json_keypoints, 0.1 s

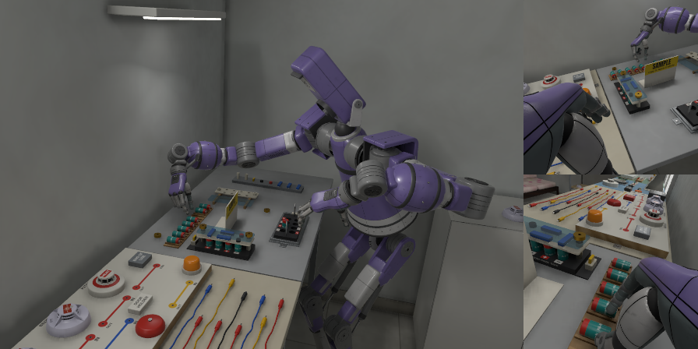R 570 -274 880, -30 24 -92, 64 77 -1, 15, tips 15 26 125, 16 68 126, 7 44 74, -10 41 66. L 361 297 1062, -27 -32 -91, -76 65 0, 96, tips 15 12 123, 21 -106 124, 4 -106 125, -13 -107 122. Base. Camera 1012 1175 1582, -43 -83 -35, -90 44 5
{"right": {"points": [606.9, -302.7, 990.4, 559.0, -287.0, 880.1, 581.6, -260.1, 879.7], "thumb": [14.9, 25.9, 124.6], "index": [15.5, 68.1, 125.9], "middle": [6.5, 44.0, 73.8], "ring": [-10.1, 40.7, 65.8]}, "left": {"points": [393.5, 336.1, 1171.0, 316.7, 334.6, 1062.1, 405.4, 259.8, 1062.4], "thumb": [15.0, 12.0, 123.1], "index": [21.1, -105.7, 124.2], "middle": [4.0, -106.2, 125.3], "ring": [-12.5, -106.9, 121.5]}, "base": [0.0, 0.0, 0.000]}

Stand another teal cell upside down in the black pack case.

{"right": {"points": [606.8, -302.7, 980.4, 559.6, -287.7, 869.6, 582.4, -260.5, 869.3], "thumb": [14.8, 25.9, 124.6], "index": [15.4, 67.9, 125.9], "middle": [6.5, 44.2, 73.4], "ring": [-10.1, 40.8, 65.3]}, "left": {"points": [393.4, 336.4, 1171.3, 316.5, 334.9, 1062.4, 405.2, 260.0, 1062.6]}, "base": [-0.1, 0.0, 0.000]}
